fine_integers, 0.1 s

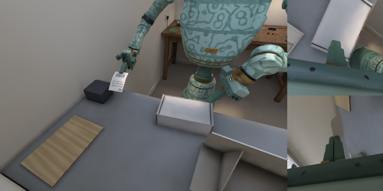R 375 -410 163, 96 9 -26, -26 -1 -97, 0. L 443 41 166, 5 -50 -86, -94 -31 13, 0. Base. Camera 947 -25 559, -70 -32 -64, -39 92 -4
37454,-40952,16285,-14383,13277,-9987,0,44344,4091,16614,22118,-15434,4774,0,0,0,0

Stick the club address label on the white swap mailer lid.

39263,-36025,16222,-14454,12789,-9781,0,44805,3529,16577,22130,-15441,4793,0,6,13,-3
